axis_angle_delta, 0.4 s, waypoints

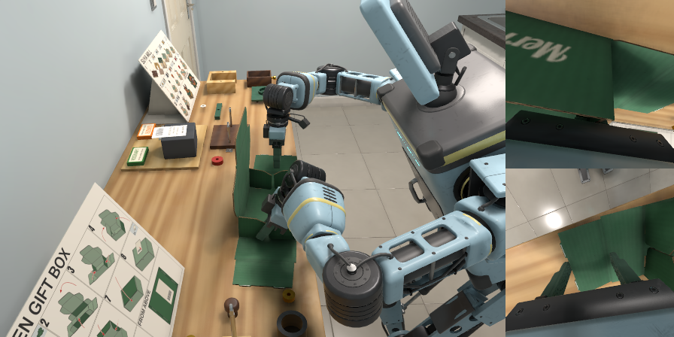R 459 -275 37, 2 6 -100, 13 99 7, 72. L 519 55 18, 51 -6 -86, 12 99 0, 2. Base. Camera 521 814 729, 1 -83 -56, -100 1 -4

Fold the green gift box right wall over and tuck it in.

right position: 0.1 -1.1 -1.5; rotation: 0.93 -0.21 0.29 1.2; gripper: 7.0
left position: 0.0 0.1 -2.3; rotation: 0.22 0.95 -0.20 1.5; gripper: 0.0
